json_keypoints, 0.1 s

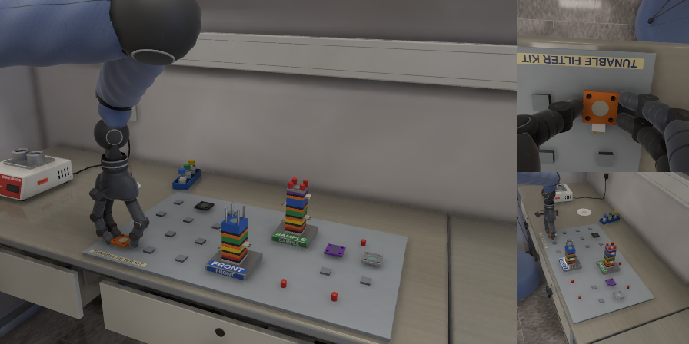R 479 -323 32, 0 0 -100, -40 92 0, 42, tips 0 -36 177, 15 29 178, -15 28 178. Base. Camera 77 -1228 552, 65 68 -34, 73 -68 2
{"arm": {"points": [478.8, -323.6, 152.4, 491.2, -351.7, 32.3, 466.7, -295.1, 32.4], "thumb": [0.0, -35.9, 177.1], "index": [15.2, 28.6, 177.9], "middle": [-15.2, 27.9, 178.2]}, "base": [0.0, 0.0, 0.000]}

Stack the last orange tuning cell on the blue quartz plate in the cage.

{"arm": {"points": [478.7, -323.5, 150.7, 487.6, -343.7, 30.4, 469.0, -300.9, 31.0], "thumb": [0.0, -32.5, 175.6], "index": [15.2, 27.3, 178.3], "middle": [-15.2, 26.8, 177.6]}}
